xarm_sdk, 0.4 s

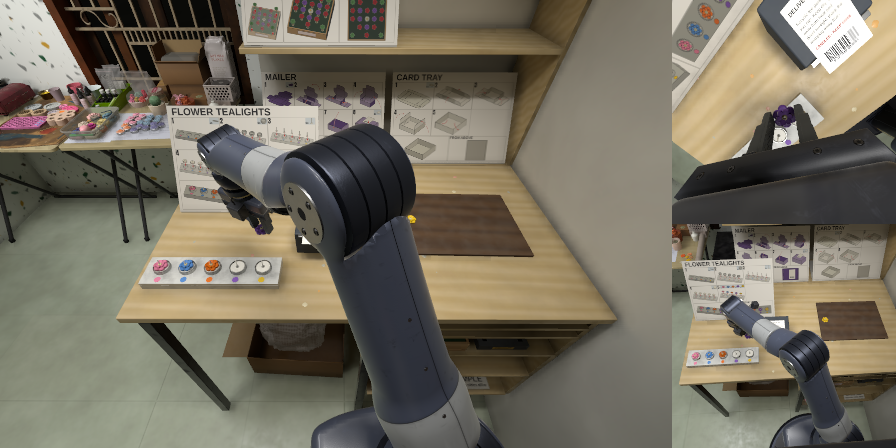R 532 265 130, 15 -11 -98, -56 -83 1, 30. Base. Head -6 45. Camera 22 146 632, 70 -7 -71, -10 -99 0
arm.set_servo_cartesian([532.2, 265.1, 130.2, 179.6, -10.6, -33.8])
arm.set_gripper_position(235)
base.move(0.0, 0.0, 0.0)
head.move(-6.0, 45.1)

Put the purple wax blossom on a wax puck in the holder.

arm.set_servo_cartesian([498.8, 331.3, 105.5, 179.8, -10.5, -35.9])
arm.set_gripper_position(213)
base.move(0.0, -0.1, 0.0)
